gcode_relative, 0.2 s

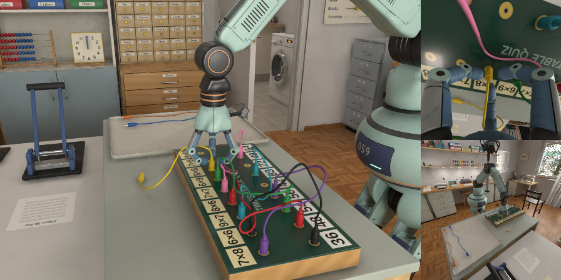R 554 11 63, 1 -1 -100, 26 97 0, 28, tips 0 -22 132, 19 11 132, -19 11 133. Base. Camera 768 777 436, -24 -90 -37, -96 26 0

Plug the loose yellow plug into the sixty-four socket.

G91 G1 X-0.1 Y-0.2 Z5.2 A0.0 B0.0 C0.0 S28.2
